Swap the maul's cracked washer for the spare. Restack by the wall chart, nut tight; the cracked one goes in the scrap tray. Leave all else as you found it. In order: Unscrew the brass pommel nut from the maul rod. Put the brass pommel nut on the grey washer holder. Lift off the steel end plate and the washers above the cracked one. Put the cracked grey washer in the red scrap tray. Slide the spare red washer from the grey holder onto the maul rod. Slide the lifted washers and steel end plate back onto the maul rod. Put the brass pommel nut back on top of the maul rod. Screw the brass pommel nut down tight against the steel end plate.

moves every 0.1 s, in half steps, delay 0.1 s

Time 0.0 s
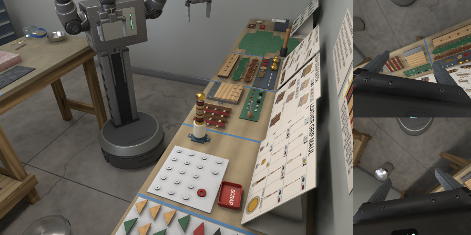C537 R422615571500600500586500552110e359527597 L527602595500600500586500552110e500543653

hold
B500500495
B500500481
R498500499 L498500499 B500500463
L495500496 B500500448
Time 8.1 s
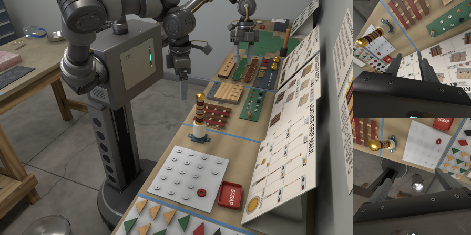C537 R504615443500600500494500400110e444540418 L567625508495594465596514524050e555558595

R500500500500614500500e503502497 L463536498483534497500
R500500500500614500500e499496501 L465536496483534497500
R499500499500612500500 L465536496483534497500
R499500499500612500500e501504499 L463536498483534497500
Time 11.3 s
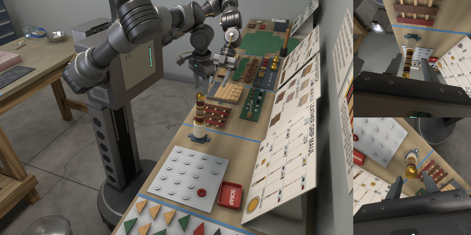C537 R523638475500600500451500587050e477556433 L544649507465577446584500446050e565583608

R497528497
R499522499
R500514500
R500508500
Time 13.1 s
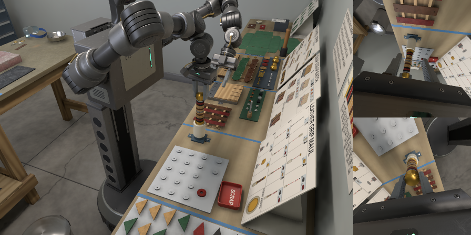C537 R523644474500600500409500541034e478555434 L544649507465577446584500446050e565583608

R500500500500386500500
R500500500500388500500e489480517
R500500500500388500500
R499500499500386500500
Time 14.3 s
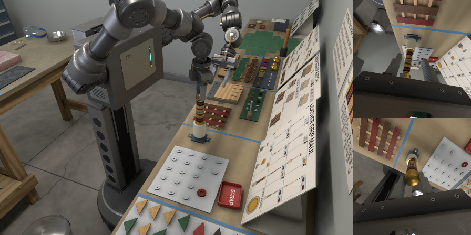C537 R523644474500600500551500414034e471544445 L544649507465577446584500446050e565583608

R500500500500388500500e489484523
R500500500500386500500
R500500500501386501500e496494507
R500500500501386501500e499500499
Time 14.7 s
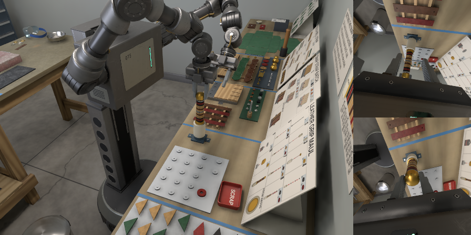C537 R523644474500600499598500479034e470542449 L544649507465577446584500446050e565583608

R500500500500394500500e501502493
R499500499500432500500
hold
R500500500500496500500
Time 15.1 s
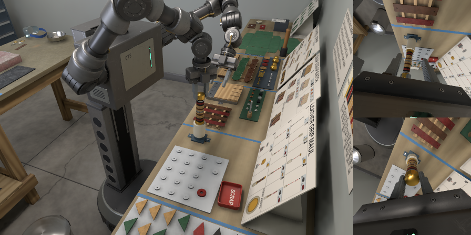C537 R523644474500600500592500539034e470542448 L544649507465577446584500446050e565583608

hold
hold
R500500500500500500510
R500500500500500500509
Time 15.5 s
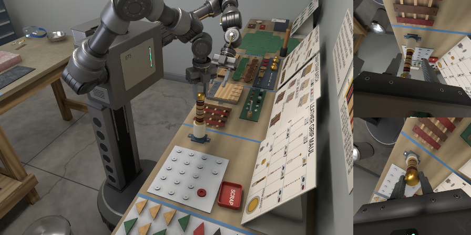C537 R523644474500600500592500540034e470542449 L544649507465577446584500446050e565583608

hold
hold
R499498499500508500500
R499498499500546500500
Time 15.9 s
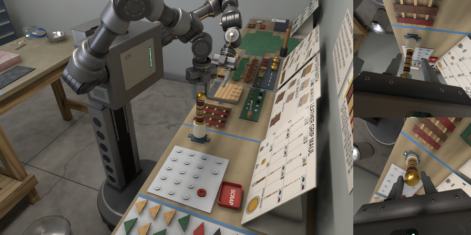C537 R523643474500600500593500538043e470542448 L544649507465577446584500446050e565583608

R499500501500588500500
R500502500500610500500
R500500500500614500500
R500500500500612500500e508514480
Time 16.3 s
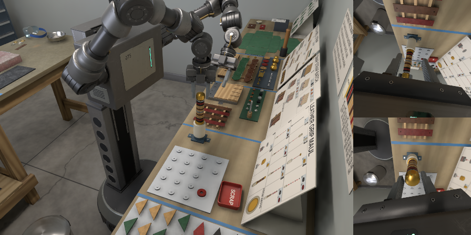C537 R523644474500600500594500466043e472545443 L544649507465577446584500446050e565583608

R500500500500612500500
R499500501500614500500
R499500499500614500500
R499500499500614500500e507514484
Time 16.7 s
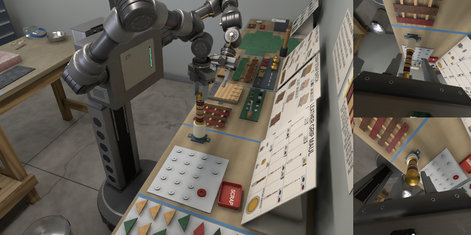C537 R523643474500600500538500407043e474549439 L544649507465577446584500446050e565583608

R500500500500612500500
R499500501500614500500
R500500500499612501500
R500500500499612501500e510516490
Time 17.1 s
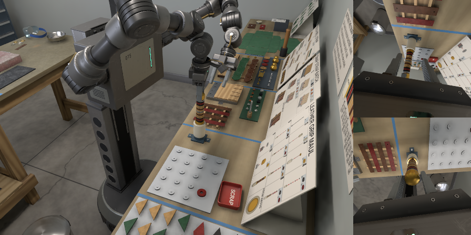C537 R523643474500600500457500410043e476553435 L544649507465577446584500446050e565583608

R500500500500614500500
R500500500500612500500
R500500500500614500500
R500500500500616500500e508514491
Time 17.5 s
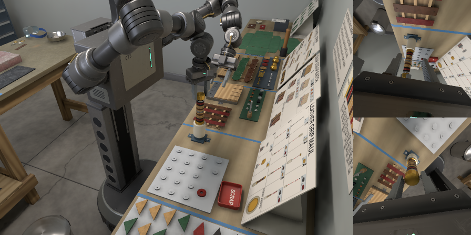C537 R523643474500600500404500471043e478557432 L544649507465577446584500446050e565583608

R500500500500614500500
R499500501500612500500
R499500501500614500500e503504500
R499500499499614501500e500498503
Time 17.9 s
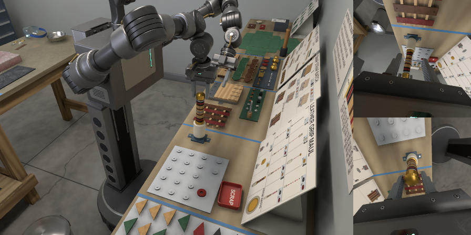C537 R523643475501600500415500552043e479559431 L544649507465577446584500446050e565583608

R499500499499606501500
R500500500500568500500
hold
R500500500500504500500
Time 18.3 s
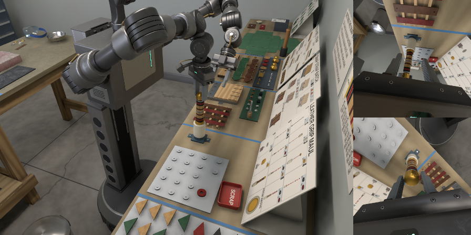C537 R523644474500600500451500587043e480561431 L544649507465577446584500446050e565583608

R499500501500500500460
R499500501500500500460
R500500500500500500460
R499500499500500500465
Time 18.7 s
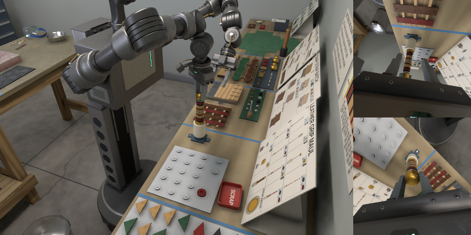C537 R523644474500600500451500587035e480561431 L544649507465577446584500446050e565583608

R499500499500492500500
R500500500500452500500e492486506
R500500500500410500500
R500500500500390500500
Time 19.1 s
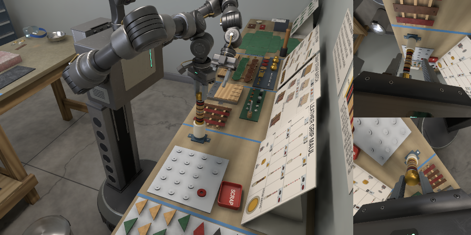C537 R523644474500600500425500566035e479559432 L544649507465577446584500446050e565583608

R500500500500388500500
R500500500500388500500e487478513
R500500500500388500500
R499500501500386500500
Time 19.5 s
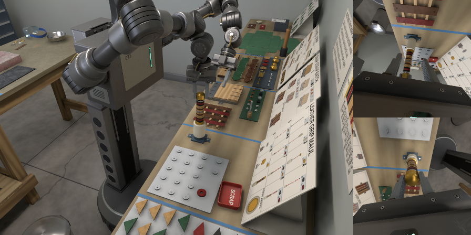C537 R523643474500600500401500489035e477555434 L544649507465577446584500446050e565583608

R500500500500386500500
R499500499500388500500e487480513
R499500499500388500500
R500500500500386500500
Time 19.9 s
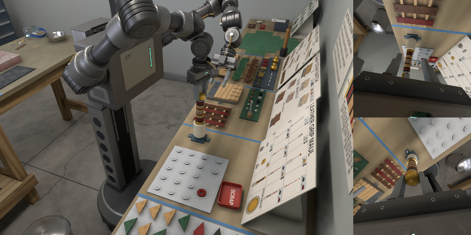C537 R523643474500600500442500419035e475551437 L544649507465577446584500446050e565583608

R500500500500388500500e489480520
R500500500500386500500
R500500500500386500500
R500500500500388500500
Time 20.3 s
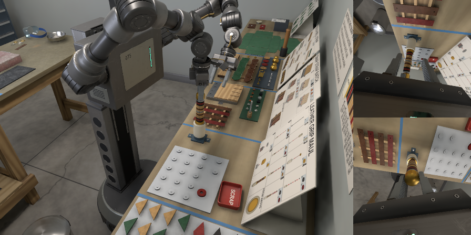C537 R523643474500600500521500402035e473547441 L544649507465577446584500446050e565583608

R500500500500386500500e488482521
R500500500500386500500
R500500500500388500500
R500500500500386500500
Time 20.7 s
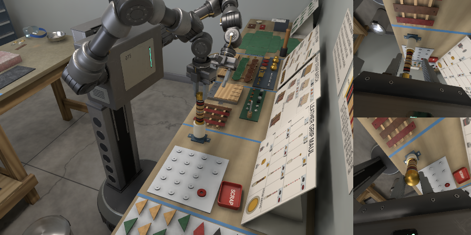C537 R523643474500600500587500450035e471544446 L544649507465577446584500446050e565583608

R500500500500386500500e491484524
R500500500500386500500e495492511
R500500500500392500500
R500500500500432500500
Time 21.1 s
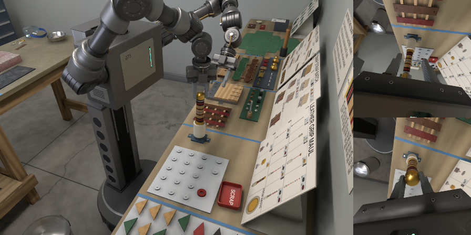C537 R523643474500600500596500529035e469542449 L544649507465577446584500446050e565583608

hold
R499500499500496500500
hold
hold
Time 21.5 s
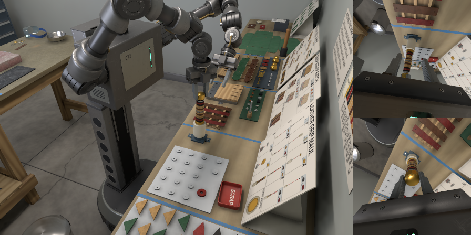C537 R523643474500600500592500540035e469541449 L544649507465577446584500446050e565583608

R500500500500500500510
R500500500500500500509
hold
hold
R499500501500508500500
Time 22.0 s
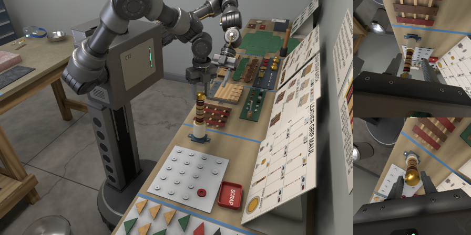C537 R523643474500600500592500540044e469542449 L544649507465577446584500446050e565583608

R499500501500548500500
R500498500500588500500
R501498499500610500500
R500500500500612500500
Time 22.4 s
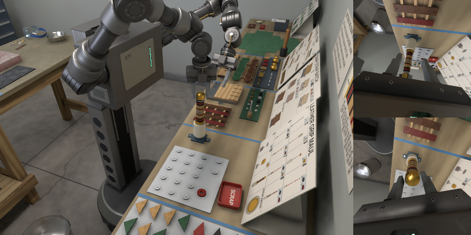C537 R523643474500600500599500487044e471544446 L544649507465577446584500446050e565583608

R499500499500614500500
R499500499500614500500e510514481
R500500500500612500500
R500500500500614500500
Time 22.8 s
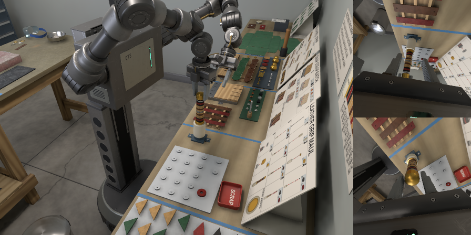C537 R523643474500600500557500418044e473547441 L544649507465577446584500446050e565583608

R500500500500614500500
R500500500500614500500e508516486
R499500501500614500500
R499500501500612500500
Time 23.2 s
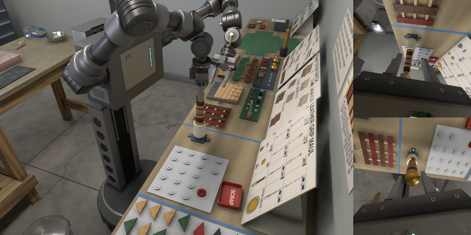C537 R523643474500600500477500403044e475551437 L544649507465577446584500446050e565583608

R500500500500614500500
R499500499499614501500e511516488
R499500499500614500500
R500500500500614500500
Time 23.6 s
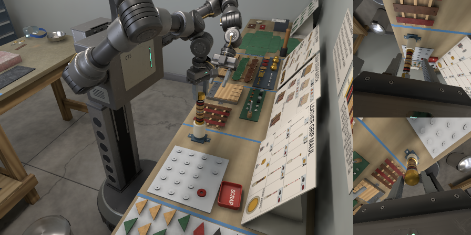C537 R523643474500600500412500452044e477555434 L544649507465577446584500446050e565583608

R500500500500614500500e510518490
R500500500500614500500
R500500500500614500500
R500500500501612501500e507512496
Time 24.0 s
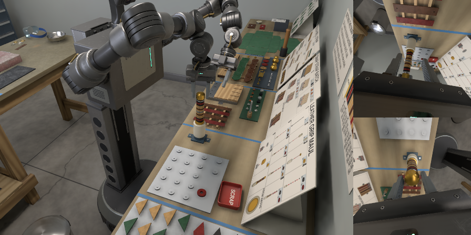C537 R523643474500600500406500534044e479559431 L544649507465577446584500446050e565583608

R500500500500614500500e499496504
R499500501500606500500
R499500501500568500500
hold
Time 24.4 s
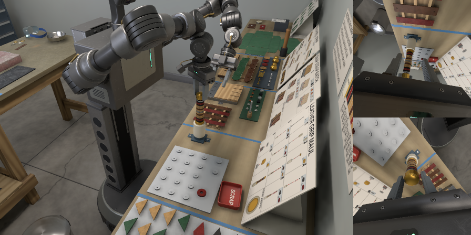C537 R523643475500600500450500587044e480560431 L544649507465577446584500446050e565583608

hold
R499500499500500500460
R497500500500500500460
R499500501500500500460
